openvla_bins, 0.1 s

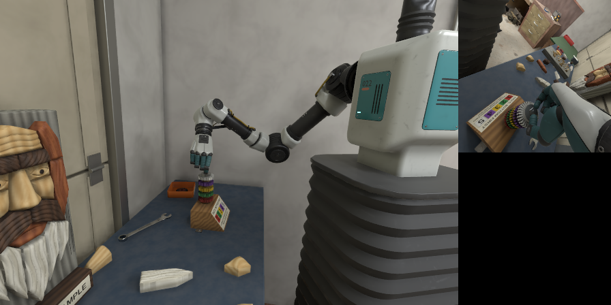R -86 74 799, -10 97 22, 11 23 -97, 5, tips 17 32 106, 18 60 109, 6 44 74, -10 40 66, -22 40 59. Base. Camera 1275, 4 -97 -23

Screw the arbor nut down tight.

129 128 128 127 154 131 8 129 130 126 129 126 127 128 128 127 128 128 126 128 128 128 128 128 128
